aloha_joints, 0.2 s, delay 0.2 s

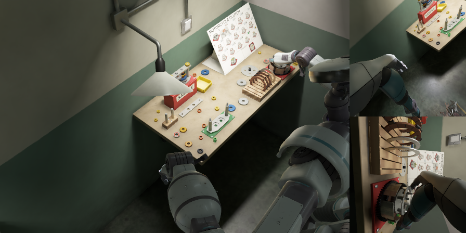R joints 14 44 19 106 30 -48 -46, 651 -672 81, 38 -68 -63, 86 50 -1, 72, tips 21 -7 154, 22 117 155, 9 55 82. L joints 69 105 -53 134 84 -58 26, 442 450 234, -25 4 -97, -95 17 25, 119, tips 22 14 152, 30 -130 154, 6 -130 154. Torso joints 477. Base. Camera -99 938 1428, 50 -46 -73, -73 -69 -6
[1.208, 1.837, -0.926, 2.342, 1.461, -1.006, 0.446, 1.00, 0.022, 0.014, 0.152, 0.030, -0.130, 0.154, 0.006, -0.130, 0.154, 0.252, 0.769, 0.327, 1.850, 0.527, -0.843, -0.805, 0.61, 0.021, -0.007, 0.154, 0.022, 0.117, 0.155, 0.009, 0.055, 0.082, 0.477, 0.000, 0.000, 0.000]

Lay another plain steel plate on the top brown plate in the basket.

[1.208, 1.836, -0.925, 2.342, 1.460, -1.007, 0.447, 1.00, 0.022, 0.014, 0.152, 0.030, -0.130, 0.154, 0.006, -0.130, 0.154, 0.248, 0.759, 0.318, 1.836, 0.517, -0.821, -0.809, 0.48, 0.021, -0.003, 0.154, 0.022, 0.113, 0.155, 0.009, 0.055, 0.083, 0.477, 0.000, 0.000, 0.000]
